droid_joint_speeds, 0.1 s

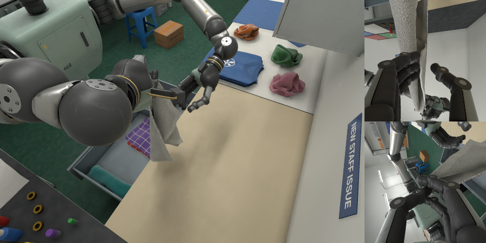R joints 127 31 -121 62 -23 96 -104, 580 -108 1302, -39 77 -50, 15 -48 -86, 0, tips 0 3 139, 23 -6 141, 0 19 150, -23 -4 141. L joints 104 34 -113 78 -6 58 -16, 628 -6 1119, -15 -92 -36, 96 -22 15, 20, tips 0 19 145, 23 -18 147, 0 -18 147, -23 -18 147. Torso joints 696. Base. Camera 832 -359 1592, -32 49 -81, 87 49 -4

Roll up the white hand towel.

[0.00, 0.00, 0.00, 0.00, 0.00, 0.00, 0.00, 1.00, 0.000, 0.000, 0.000, 0.000, 0.000, 0.000, 0.000, 0.000, 0.000, 0.000, 0.000, 0.000, -0.03, -0.05, 0.01, 0.00, 0.00, -0.06, 0.00, 0.84, 0.000, 0.000, 0.000, 0.000, 0.000, 0.000, 0.000, 0.000, 0.000, 0.000, 0.000, 0.000, 0.000, 0.000, 0.000, 0.00]
